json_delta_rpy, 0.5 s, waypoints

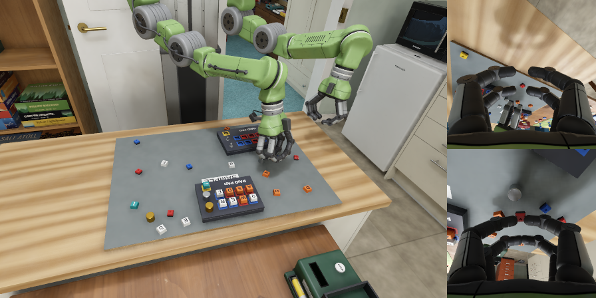R 586 190 47, 26 16 -95, -52 85 0, 9, tips 18 -13 131, 18 12 131, -18 6 129, -18 -6 129. L 485 373 98, 13 -20 -97, 84 54 0, 17, tips 18 17 131, 18 -16 130, -18 -16 130, -18 16 130. Base. Camera 1118 -107 546, -76 18 -63, 20 98 4

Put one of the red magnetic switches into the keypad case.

{"right": {"position": {"x": -100.3, "y": -47.9, "z": 18.7}, "rotation": {"roll": -0.1, "pitch": 0.0, "yaw": -19.8}, "grip": 0.00, "thumb": {"thumb_x": 0.1, "thumb_y": 10.1, "thumb_z": -6.0}, "index": {"index_x": 0.0, "index_y": -14.9, "index_z": -9.0}, "middle": {"middle_x": 0.0, "middle_y": -11.2, "middle_z": -7.1}, "ring": {"ring_x": 0.0, "ring_y": 10.9, "ring_z": -7.1}}, "left": {"position": {"x": -1.2, "y": -0.5, "z": 0.9}, "rotation": {"roll": 0.1, "pitch": -0.1, "yaw": 0.0}, "thumb": {"thumb_x": 0.0, "thumb_y": 0.0, "thumb_z": 0.1}, "index": {"index_x": 0.0, "index_y": -0.1, "index_z": -0.1}, "middle": {"middle_x": 0.0, "middle_y": -0.2, "middle_z": 0.1}, "ring": {"ring_x": 0.0, "ring_y": 0.1, "ring_z": -0.1}}, "base": {"forward": 0.1, "left": 0.1, "turn_left": 0.0}}
